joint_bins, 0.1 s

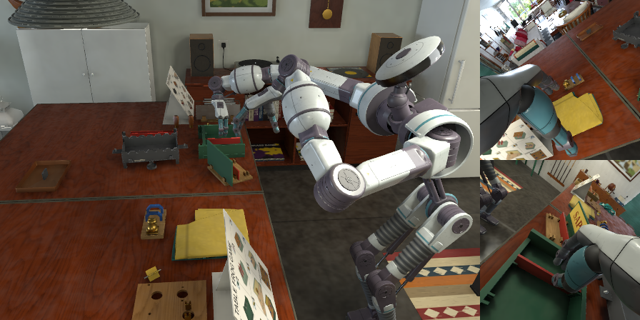R joints -49 122 52 46 153 -87 -112, 740 -637 180, 2 4 -100, 3 100 4, 18, tips 21 38 153, 33 77 154, 9 77 155. L joints 115 29 -54 113 61 -114 66, 681 32 479, 0 0 -100, -100 0 0, 119, tips 22 14 152, 30 -130 154, 6 -130 154. Torso joints 418. Base. Camera 942 1367 1069, -13 -88 -47, -99 14 1

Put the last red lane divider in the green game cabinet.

128 128 128 127 128 128 128 39 128 128 128 128 128 128 128 128 128 128 128 128 128 128 128 128 255 128 128 128 128 128 128 128 128 128 128 128 128 128
